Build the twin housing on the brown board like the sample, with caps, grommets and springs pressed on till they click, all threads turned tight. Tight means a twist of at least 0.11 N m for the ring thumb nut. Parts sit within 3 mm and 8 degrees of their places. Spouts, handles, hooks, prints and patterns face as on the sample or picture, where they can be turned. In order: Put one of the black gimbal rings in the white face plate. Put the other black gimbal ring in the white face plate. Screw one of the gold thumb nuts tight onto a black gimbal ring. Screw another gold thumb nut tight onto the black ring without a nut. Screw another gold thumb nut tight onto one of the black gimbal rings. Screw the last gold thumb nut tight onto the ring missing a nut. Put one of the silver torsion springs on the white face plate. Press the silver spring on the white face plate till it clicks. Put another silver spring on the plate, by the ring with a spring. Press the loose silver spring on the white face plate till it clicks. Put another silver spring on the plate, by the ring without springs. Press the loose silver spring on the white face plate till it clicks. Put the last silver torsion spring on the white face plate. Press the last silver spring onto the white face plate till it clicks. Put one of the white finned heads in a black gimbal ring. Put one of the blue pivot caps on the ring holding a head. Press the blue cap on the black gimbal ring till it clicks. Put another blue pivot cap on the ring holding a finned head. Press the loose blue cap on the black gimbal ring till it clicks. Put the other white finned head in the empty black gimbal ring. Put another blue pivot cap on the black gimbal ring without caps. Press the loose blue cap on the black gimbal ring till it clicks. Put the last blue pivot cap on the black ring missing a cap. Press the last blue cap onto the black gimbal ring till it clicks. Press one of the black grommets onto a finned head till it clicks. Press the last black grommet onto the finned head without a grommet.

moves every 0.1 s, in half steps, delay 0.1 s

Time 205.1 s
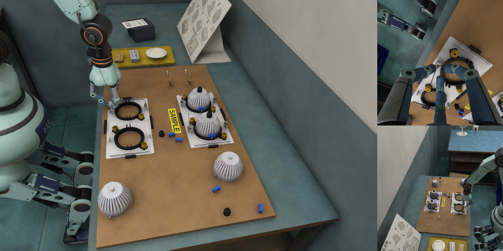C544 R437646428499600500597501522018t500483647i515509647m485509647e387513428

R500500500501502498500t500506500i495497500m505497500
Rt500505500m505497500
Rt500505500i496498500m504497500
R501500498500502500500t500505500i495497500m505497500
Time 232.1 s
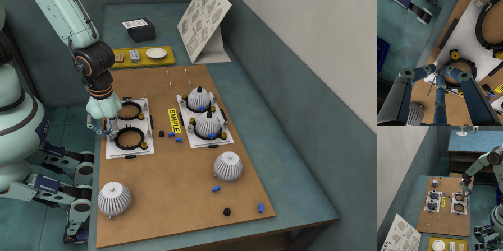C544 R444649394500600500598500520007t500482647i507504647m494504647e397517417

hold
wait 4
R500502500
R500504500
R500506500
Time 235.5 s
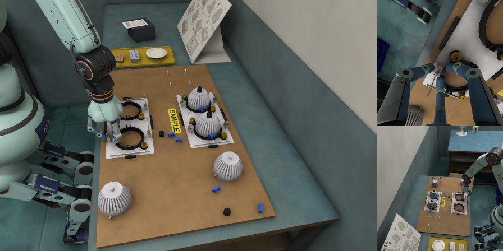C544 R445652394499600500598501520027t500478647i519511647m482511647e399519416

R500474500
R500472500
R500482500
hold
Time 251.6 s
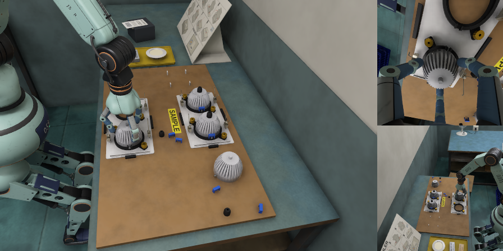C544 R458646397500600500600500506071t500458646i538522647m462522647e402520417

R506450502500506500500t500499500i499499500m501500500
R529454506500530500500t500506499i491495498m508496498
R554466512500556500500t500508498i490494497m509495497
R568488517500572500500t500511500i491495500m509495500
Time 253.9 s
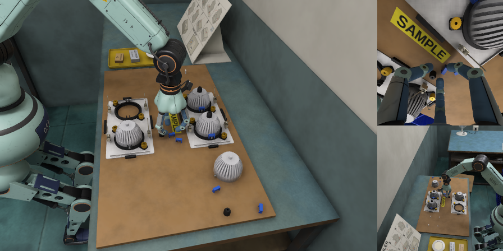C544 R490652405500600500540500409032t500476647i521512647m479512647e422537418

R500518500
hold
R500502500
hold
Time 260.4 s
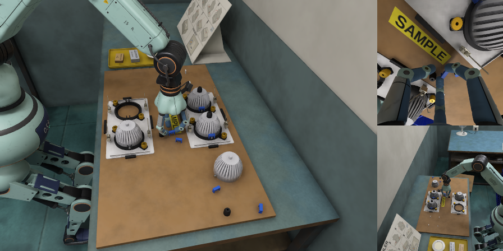C544 R490650405500600500540500409023t500481646i517509646m483509647e421536418

R478422505500504500500
R439436511499510502500
R402464516499516502500
R384488519500520500500
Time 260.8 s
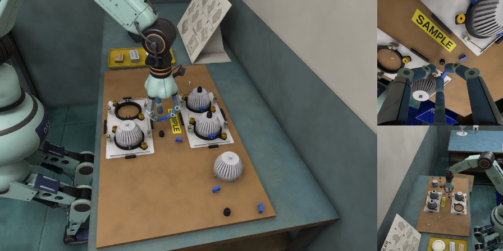C544 R481638407500600500535500406023t500481646i517509646m483509647e412527420

R383504521500520500500
R401528518501516503500
R428546514501512503500
R464548505
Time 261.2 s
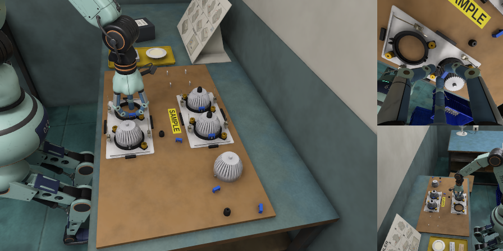C544 R456642411500600500522500402023t500481646i517509646m483509647e397517423

R489538503
R500520500
R500506500
R500500500500502500500
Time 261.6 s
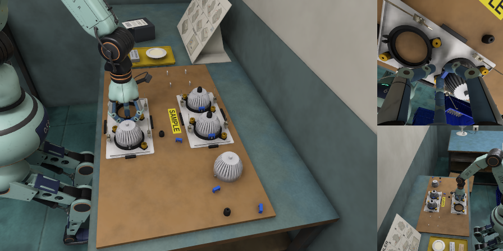C544 R455648411500600500521500402023t500481646i517509646m483509647e400519423

R500500500
hold
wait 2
R501500498500498500500
R499502497
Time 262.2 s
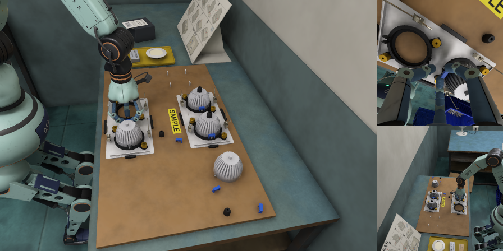C544 R455648411500600500520500402023t500481646i517509646m483509647e400519423

R499504497
R500504500
R500506500
R500508500
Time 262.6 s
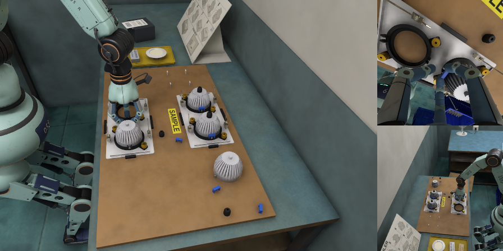C544 R455648411500600500521500402023t500481646i517509646m483509647e400519423

R500508500
R500508500i498500499
R500508500
R500508500
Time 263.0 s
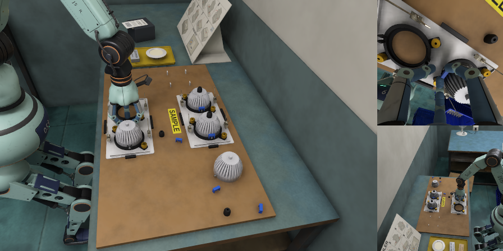C544 R455650411500600500521500402023t500481646i517509646m483509646e402520422

hold
hold
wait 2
Rt500499501i500501500m500501500
Rt500496501i502502500m498502500
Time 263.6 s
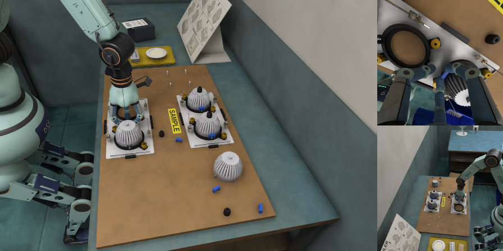C544 R455651411500600500521500402022t500481646i517509646m483509646e402520422

Rt500495501i504503501m496503500
Rm496503500
hold
Rt500498500i501501500
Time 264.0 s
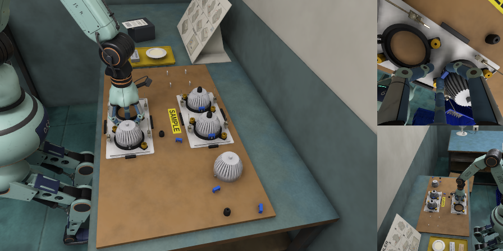C544 R455651411500600500521500402030t500477647i520511647m480511646e402520422

hold
R500498500t500498500
R500492500
R500486500t500498501
R500482500t500500501
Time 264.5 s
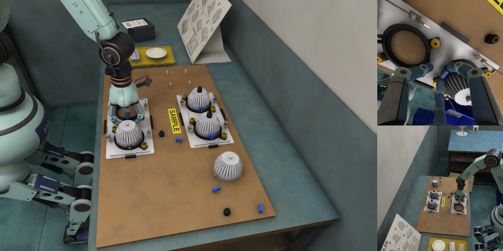C544 R455650411500600500521500402033t500475646i521512647m478512646e401519422

R500484500t500501500
R500490500
hold
hold
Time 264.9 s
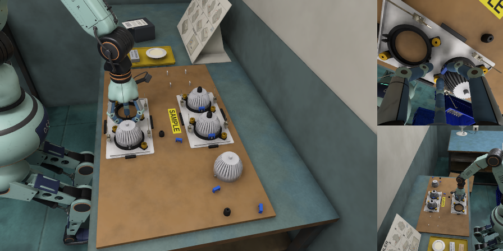C544 R455647411500600500521500402033t500476647i521512647m478512646e399518423

Rt500501500i499500500m501500500
Rt500505500i495498500m504498500
hold
R501500498t500505500i495497500m504497500
R501500498500502500500t500505500i495497500m504497500
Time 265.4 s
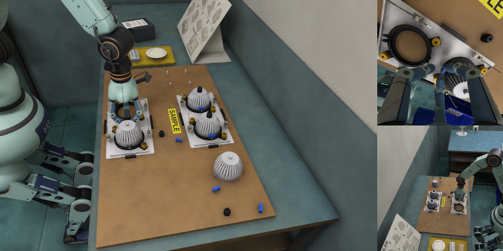C544 R455647411500600500521500402025t500480647i517510647m481511647e399518423

R501500498t500505500i495497500m504497500
R501500498t500505500i495497500m504498500
R501500498500502500500t500505500i495497500m504498500
R501500498t500505500i495497500m504498500
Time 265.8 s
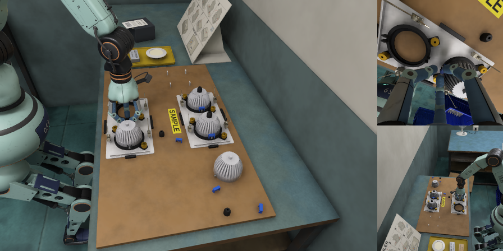C544 R455647410500600500520500402014t500486647i512507647m486508647e400518423

R501500498500502500500t500505500i495497500m504498500
R499500497500502500500t500505500i495497500m505497500
R500500496500502500500t500505500i495497500m505497500
R502502497500502500500t500505500m505497500
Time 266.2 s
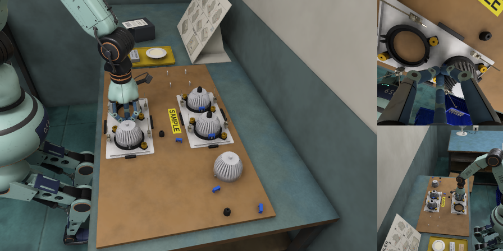C544 R455647410500600500518500402003t500492647i507504647m490506647e400519422

R501504498i497498499m505497500
R500506500t500504498i495496497m504498498
R500506500500494500500t500506497i493495496m506497497
R500506500500488500500
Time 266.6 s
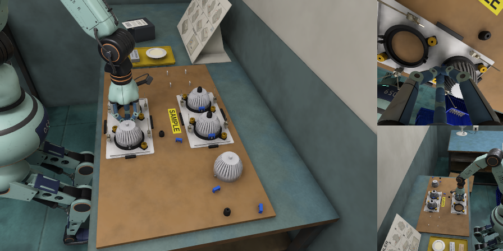C544 R455648409500600500519500402000t500493647i506504648m493504647e400519422

R497512501i493495496m506497496
R497518501
R497524501m506497497
R497530501i494496497
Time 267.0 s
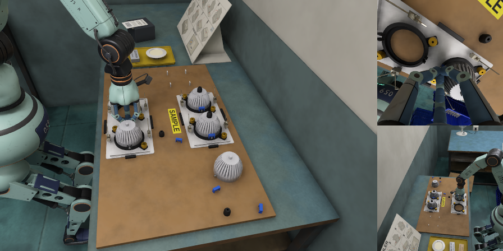C544 R456648409501600500523499403000t500493648i505504647m492504647e401519422

R496534502t500505497
R496536502i494497498
R496538502t500505497i494498498
R496534502
R495524504i495499498
R495510504t500505497
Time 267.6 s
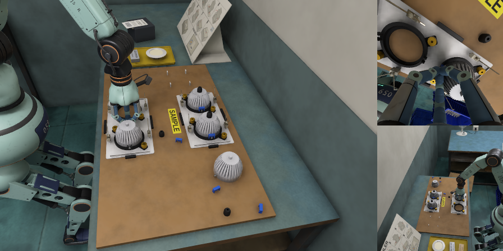C544 R456648409501600499523499403000t500493647i506503646m492503646e401519422

R496500502
R497488501t500504498m505497498
R499480502
R500478500
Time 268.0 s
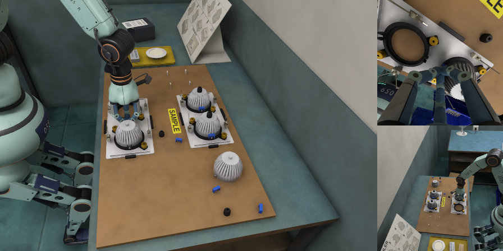C544 R455647409500600500523500403000t500493647i506504647m493504647e400519422

R500486500
R500492500
hold
hold
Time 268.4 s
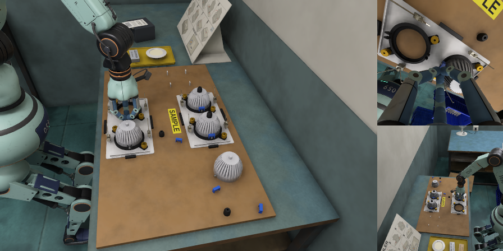C544 R455644410500600500523500403000t500493647i506504647m493504647e398517423

hold
R500486500t500502498i496499498m504498498
R503470499500494500500t500493500i504503500m496502499
R513458494500474500500t500484500i513508500m488507500
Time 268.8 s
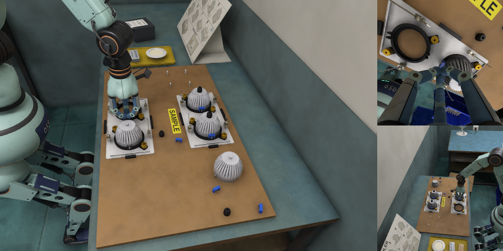C544 R455641410500600500523500403000t500492647i506504647m493504647e397517423

R525456490500452500500t500482500i516510500m486508500
R540472485500428500500
R549494481502408501500t500494500i507504500m494504500
R553506479502400501500t500499500
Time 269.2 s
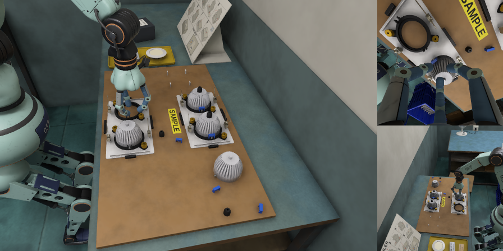C544 R462634407500600500563500422032t500475647i521513647m480511647e395516423

R553510479500400500500i500499500
R553508479501400498500
R553508479501398498500t500501500
R553510479500398500500
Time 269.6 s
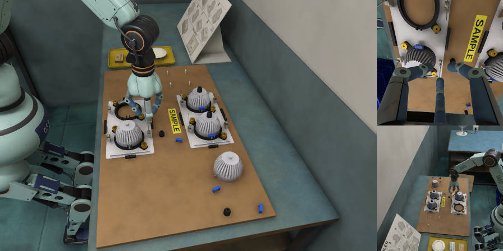C544 R474636403500600501599500487034t500474647i521513647m479512646e404522420

R553510479500396500500t500501500i500499500
R553508479501398498500
R552508481501400498500
R552510481501398498500
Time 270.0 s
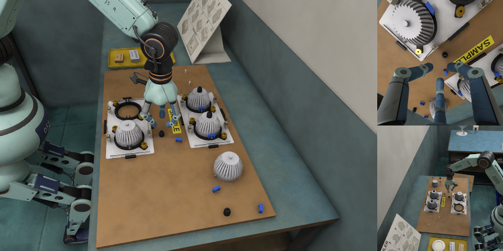C544 R485638398500600500580500560033t500475647i522512646m479512646e413528417

R552516481501402498500
R541534483500418500500
R529550488498440499500
R516550493499466497500
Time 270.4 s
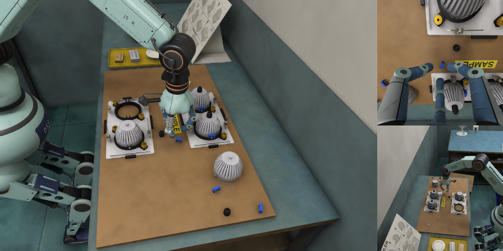C544 R495643394499600500526500597033t500475647i522512646m479512646e422537414

R506538499
R500520500
hold
hold
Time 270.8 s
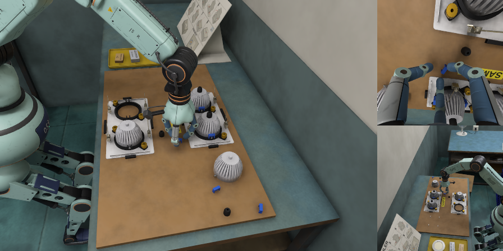C544 R497650394500600500516500599033t500475647i521512646m479512646e426542413

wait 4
R500508500
R501516498500498500500
R501518498
R500518500
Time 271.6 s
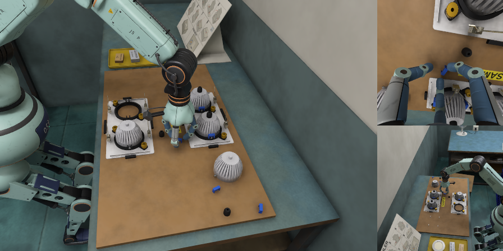C544 R497652393500600500515500599033t500475647i521512646m479512646e426543412

hold
R500504500
hold
hold
Rt500505500i496498500m504498500
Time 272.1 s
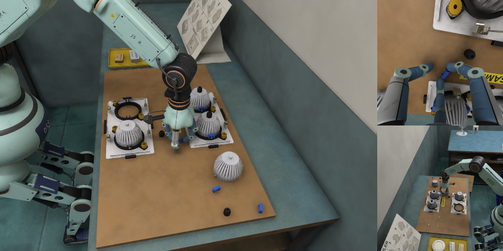C544 R497654393500600500515500599033t500475647i521512646m479512646e427543412

hold
Rt500505500i496498500m504498500
Rt500501500i499500500m501499500
Rt500502499i497499499m503498499
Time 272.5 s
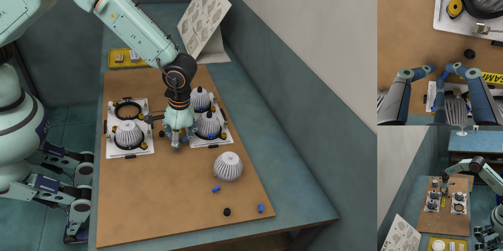C544 R497654393500600500515500599025t500481647i518510647m482510647e427543412

Rt500502499i497498499
hold
hold
hold
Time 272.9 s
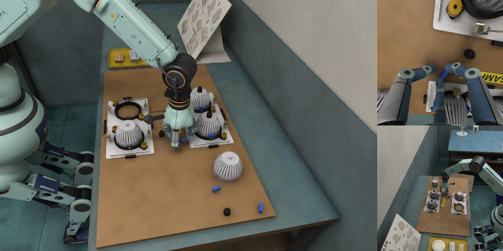C544 R497654393500600500515500599022t500482646i517509646m483509646e427543412

Ri498500499
hold
hold
hold
